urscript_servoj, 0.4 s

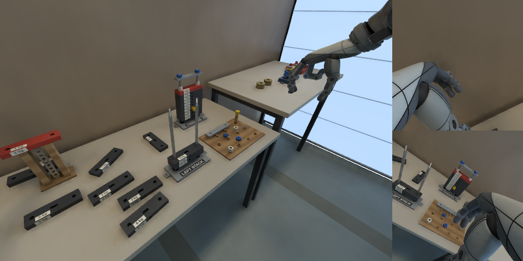R joints 109 107 -86 119 110 -64 11, 534 -421 372, 0 0 -100, 90 43 0, 61, tips 12 12 134, 26 90 136, 7 90 136, -11 43 71. L joints 67 85 -44 76 86 -68 44, 712 602 348, 17 -33 -93, -88 -47 0, 61, tips 12 -12 134, 26 -90 136, 6 -90 135, -11 -44 71. Torso joints 616. Base. Head -11 36. Camera 140 -16 571, 79 -15 -59, -19 -98 0
servoj([1.8980, 1.8596, -1.4988, 2.0747, 1.9141, -1.1126, 0.1944]) # right
rq_move(104) # right
set_thumb([0.012, 0.012, 0.134]) # right
set_index([0.026, 0.090, 0.136]) # right
set_middle([0.007, 0.090, 0.136]) # right
set_ring([-0.011, 0.043, 0.071]) # right
servoj([1.1613, 1.4807, -0.7685, 1.3226, 1.4990, -1.1797, 0.7640]) # left
rq_move(104) # left
set_thumb([0.012, -0.012, 0.134]) # left
set_index([0.026, -0.090, 0.136]) # left
set_middle([0.006, -0.090, 0.135]) # left
set_ring([-0.011, -0.044, 0.071]) # left
set_torso([0.616])
set_base([0.000, 0.000, 0.0000])
set_head([-0.1907, 0.6255])

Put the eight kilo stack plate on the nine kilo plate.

set_thumb([0.012, 0.012, 0.135]) # right
servoj([1.0021, 1.4953, -0.7691, 1.4016, 1.4806, -1.0318, 0.8063]) # left
set_thumb([0.012, -0.013, 0.134]) # left
set_ring([-0.010, -0.044, 0.072]) # left
set_base([0.000, 0.000, -0.0006])
